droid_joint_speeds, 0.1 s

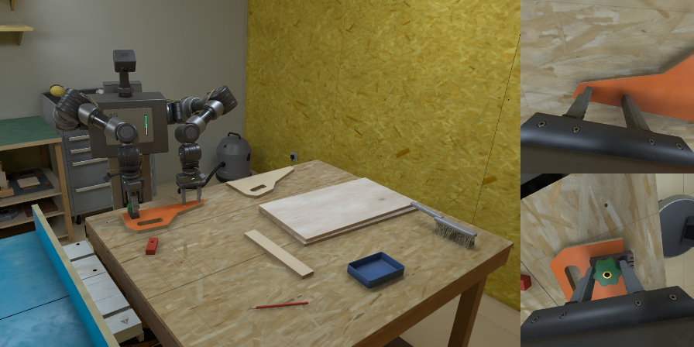R joints 114 -4 -128 76 -56 32 72, 586 -40 57, 0 0 -100, -99 -16 0, 44. L joints 113 21 -126 99 -60 17 -8, 544 195 31, 0 0 -100, 11 -99 0, 54. Torso joints 655. Base. Camera 2125 -136 808, -86 35 -38, 36 93 4

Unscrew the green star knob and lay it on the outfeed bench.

[-0.02, -0.01, -0.04, 0.00, 0.04, 0.01, -2.13, 0.67, -0.03, 0.00, -0.01, 0.00, 0.02, -0.03, 0.00, 0.51, 0.018, 0.000, 0.000, 0.00]
